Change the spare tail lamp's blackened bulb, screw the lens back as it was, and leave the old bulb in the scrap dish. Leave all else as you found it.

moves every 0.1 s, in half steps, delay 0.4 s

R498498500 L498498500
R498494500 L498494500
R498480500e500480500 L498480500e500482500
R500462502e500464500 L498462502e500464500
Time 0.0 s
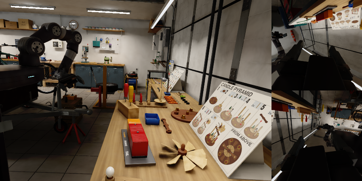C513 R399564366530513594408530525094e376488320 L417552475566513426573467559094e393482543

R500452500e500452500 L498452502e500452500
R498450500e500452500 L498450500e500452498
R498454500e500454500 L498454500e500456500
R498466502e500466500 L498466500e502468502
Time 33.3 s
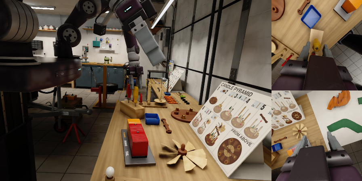C513 R515509342555583490482500402070e435411357 L504556490508599487416500445046e471437482

L498548500
L496546500
L498538500
L498528500
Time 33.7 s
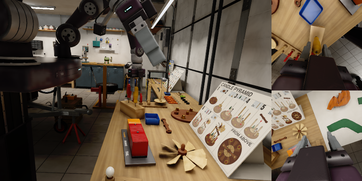C513 R515509342555583490482500402070e435411357 L504561489500600499416500446042e477440478

L498518500
L498508500
L498502498
L498500498
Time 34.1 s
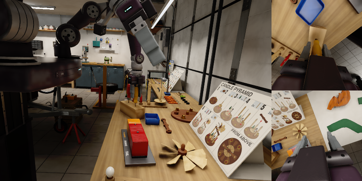C513 R515509342555583490482500402070e435411357 L504570489500600499416500446042e480447480

hold
hold
hold
L498502500502500500494
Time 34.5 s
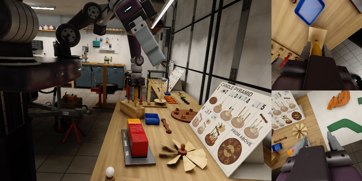C513 R515509342555583490482500402070e435411357 L504572489500600499416500446042e481449480

L500504502502500500492
L500506502
L498504500
L498502500
L498500498
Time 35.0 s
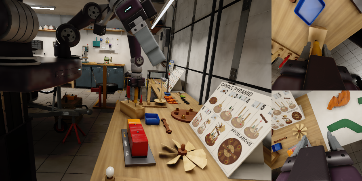C513 R515509342555583490482500402070e435411357 L504572490500600500416500446042e481449480

L498500498
L498500498500500500466
L498500500
hold
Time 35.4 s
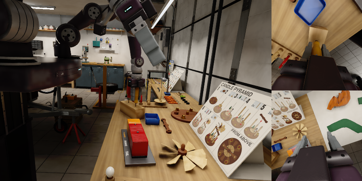C513 R515509342555583490482500402070e435411357 L504573490500600500416500446034e482450480

hold
hold
hold
L498488500
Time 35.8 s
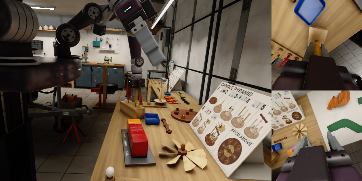C513 R515509342555583490482500402070e435411357 L504573490500600500416500446027e482450480

L498472500
L498454500
L498444498
L498440498
L498442498
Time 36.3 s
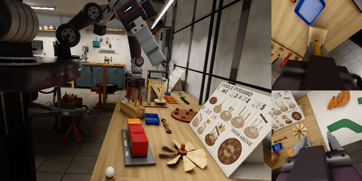C513 R515509342555583490482500402070e435411357 L504572490500600500416500446027e481449480

L498444500
L498446500
L498454500
L498464498
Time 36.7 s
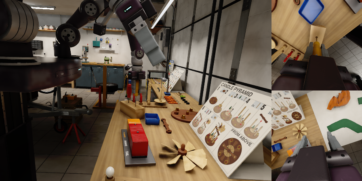C513 R515509342555583490482500402070e435411357 L504559490501600501416501446027e475439477

L498478498
hold
hold
L500498500
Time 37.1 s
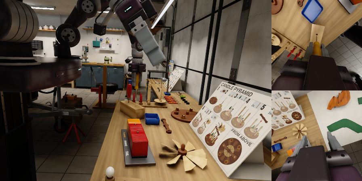C513 R515509342555583490482500402070e435411357 L504549490500600500416501446027e470432475

L498496500
hold
hold
hold
